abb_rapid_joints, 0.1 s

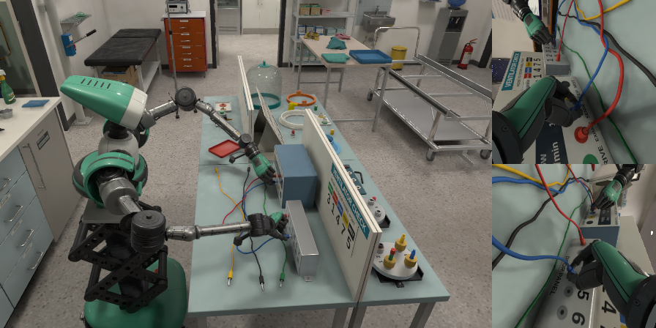R joints 105 70 -106 81 136 -39 -111, 632 -359 56, 65 -6 -76, 11 99 1, 1, tips 15 36 124, 16 58 125, 6 44 66, -9 41 58, -21 40 53. L joints 124 12 -142 74 16 15 52, 673 -14 54, 65 -7 -76, 11 99 0, 2, tips 18 -33 124, 17 -56 124, 6 -45 63, -10 -43 56, -22 -42 51. Torso joints 210. Base. Camera 318 -1242 953, 16 83 -53, 98 -18 1
T_ROB_R: MoveAbsJ [104.6,69.5,-106.0,81.0,136.5,-39.1,-111.0], vmax, fine, tool0;
T_ROB_R: g_MoveTo 0.6;
T_ROB_R: Set_thumb [15.5,35.6,123.7];
T_ROB_R: Set_index [16.0,58.3,124.9];
T_ROB_R: Set_middle [6.4,44.0,66.0];
T_ROB_R: Set_ring [-9.5,40.5,57.7];
T_ROB_R: Set_little [-21.3,40.4,52.7];
T_ROB_L: MoveAbsJ [123.8,11.9,-141.7,73.7,15.7,15.3,51.7], vmax, fine, tool0;
T_ROB_L: g_MoveTo 2.0;
T_ROB_L: Set_thumb [17.7,-33.3,124.1];
T_ROB_L: Set_index [17.0,-55.7,124.5];
T_ROB_L: Set_middle [6.3,-45.0,62.8];
T_ROB_L: Set_ring [-10.0,-43.0,55.8];
T_ROB_L: Set_little [-21.8,-41.6,50.8];
Set_torso [210.4];
Set_base [0.0,0.0,0.0];

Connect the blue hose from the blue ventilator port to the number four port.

T_ROB_R: MoveAbsJ [103.5,66.8,-105.4,76.6,138.5,-39.7,-113.0], vmax, fine, tool0;
T_ROB_R: g_MoveTo 0.0;
T_ROB_R: Set_thumb [19.7,71.3,105.5];
T_ROB_R: Set_index [22.6,24.3,105.6];
T_ROB_R: Set_middle [6.3,44.5,63.7];
T_ROB_R: Set_ring [-10.0,41.5,56.5];
T_ROB_R: Set_little [-21.1,41.0,51.7];
T_ROB_L: MoveAbsJ [121.3,10.2,-141.4,68.3,14.2,17.5,53.0], vmax, fine, tool0;
T_ROB_L: g_MoveTo 0.0;
T_ROB_L: Set_thumb [19.5,-71.4,104.4];
T_ROB_L: Set_index [22.5,-24.0,105.3];
T_ROB_L: Set_middle [6.3,-45.0,62.7];
T_ROB_L: Set_ring [-10.1,-43.3,55.7];
T_ROB_L: Set_little [-21.1,-40.8,51.4];
Set_base [-0.4,0.1,0.0];
